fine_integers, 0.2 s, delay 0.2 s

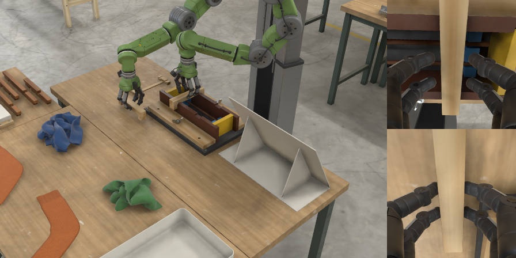R 594 -77 53, 0 0 -100, -97 -24 0, 24, tips 19 -20 146, 18 20 146, -18 20 145, -18 -19 146. L 364 24 116, 0 0 -100, 26 -96 0, 41, tips 18 28 147, 18 -28 146, -18 -29 147, -18 29 147. Base. Camera 1127 1676 1273, -35 -72 -60, -90 43 1
59440,-7681,5306,-24771,19320,64,2369,1853,-1967,14561,1842,2002,14574,-1842,2023,14547,-1842,-1948,14552,36420,2355,11627,31095,4169,64,4091,1831,2843,14679,1842,-2848,14609,-1842,-2880,14682,-1842,2889,14665,0,0,0

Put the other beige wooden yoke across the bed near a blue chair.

55831,-915,11895,-27605,15027,16,869,1853,76,13646,1842,-1223,12978,-1842,-1010,13059,-1842,1241,13066,38051,10440,16710,30463,7720,76,4190,1831,2941,14680,1842,-2791,14601,-1842,-2861,14691,-1842,2884,14673,2,6,-2
